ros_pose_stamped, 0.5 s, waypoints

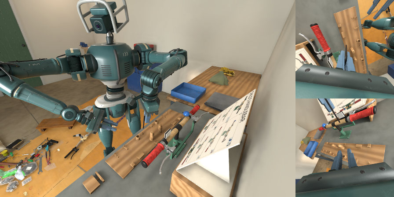R 380 -113 198, 30 82 -50, 74 -53 -41, 17. L 482 17 269, -14 -2 -99, -98 15 13, 4. Base. Camera 915 -209 656, -77 41 -49, 47 88 0
right_pose: {position: {x: 0.3798, y: -0.1131, z: 0.1982}, orientation: {x: -0.809, y: -0.305, z: -0.328, w: 0.380}}
right_gripper: {position: 0.0169}
left_pose: {position: {x: 0.4818, y: 0.0169, z: 0.2689}, orientation: {x: 0.650, y: -0.757, z: -0.038, w: 0.057}}
left_gripper: {position: 0.0041}
base: {forward: 0.0000, left: 0.0000, turn_left: 0.000}

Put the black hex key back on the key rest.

right_pose: {position: {x: 0.3801, y: -0.1132, z: 0.1981}, orientation: {x: -0.809, y: -0.305, z: -0.328, w: 0.380}}
right_gripper: {position: 0.0174}
left_pose: {position: {x: 0.4431, y: -0.0119, z: 0.2159}, orientation: {x: 0.799, y: -0.531, z: -0.170, w: 0.224}}
left_gripper: {position: 0.0003}
